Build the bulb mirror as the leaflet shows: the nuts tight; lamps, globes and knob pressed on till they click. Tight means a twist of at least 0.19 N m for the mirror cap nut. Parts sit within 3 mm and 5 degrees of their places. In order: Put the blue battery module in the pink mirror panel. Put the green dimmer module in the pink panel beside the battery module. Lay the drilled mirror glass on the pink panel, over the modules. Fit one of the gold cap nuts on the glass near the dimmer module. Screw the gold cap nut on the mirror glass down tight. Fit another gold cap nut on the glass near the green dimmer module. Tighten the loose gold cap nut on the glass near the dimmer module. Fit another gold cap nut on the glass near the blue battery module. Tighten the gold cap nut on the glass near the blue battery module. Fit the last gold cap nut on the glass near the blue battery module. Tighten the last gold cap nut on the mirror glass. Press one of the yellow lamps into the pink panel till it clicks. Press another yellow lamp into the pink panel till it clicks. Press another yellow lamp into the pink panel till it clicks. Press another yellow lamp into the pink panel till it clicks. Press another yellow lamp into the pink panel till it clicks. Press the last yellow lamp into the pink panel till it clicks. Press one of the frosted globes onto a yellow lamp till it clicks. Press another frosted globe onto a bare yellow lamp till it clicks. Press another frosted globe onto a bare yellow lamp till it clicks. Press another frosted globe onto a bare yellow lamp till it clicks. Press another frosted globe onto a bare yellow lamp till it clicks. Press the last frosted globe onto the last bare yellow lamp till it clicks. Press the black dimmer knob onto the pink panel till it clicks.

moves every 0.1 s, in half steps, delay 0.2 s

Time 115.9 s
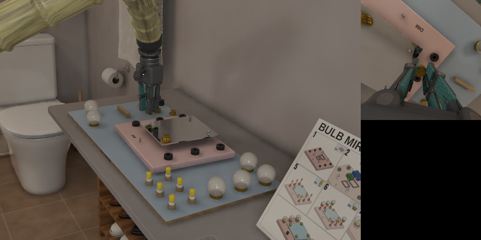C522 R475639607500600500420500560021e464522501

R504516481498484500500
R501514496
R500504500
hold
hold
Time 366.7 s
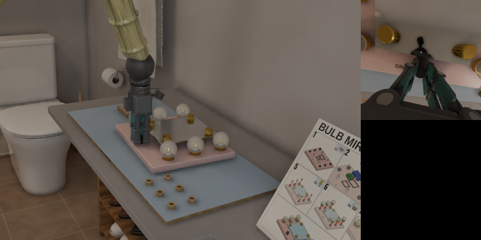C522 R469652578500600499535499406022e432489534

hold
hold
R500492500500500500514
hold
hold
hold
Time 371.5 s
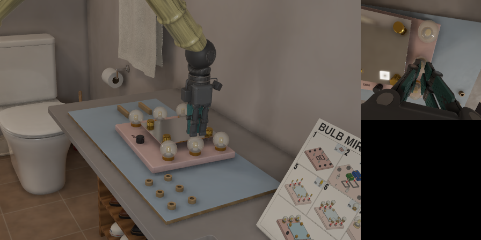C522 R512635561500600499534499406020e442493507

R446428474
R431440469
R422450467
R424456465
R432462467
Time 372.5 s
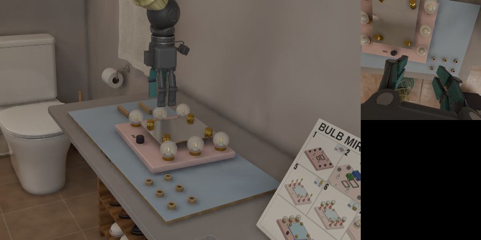C522 R486608549500600499534499406070e417473488

hold
hold
hold
hold
hold
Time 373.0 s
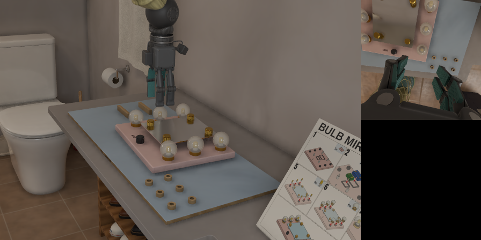C522 R485608549500600499534499406070e416472488

hold
hold
hold
hold
hold
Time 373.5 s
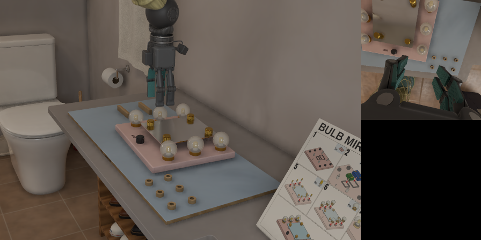C522 R485608549500600499534499406070e416472488

hold
hold
hold
hold
hold
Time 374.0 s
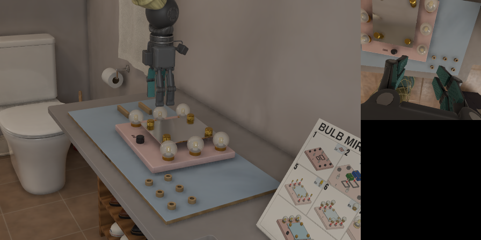C522 R485608549500600499534499406070e416472488

done
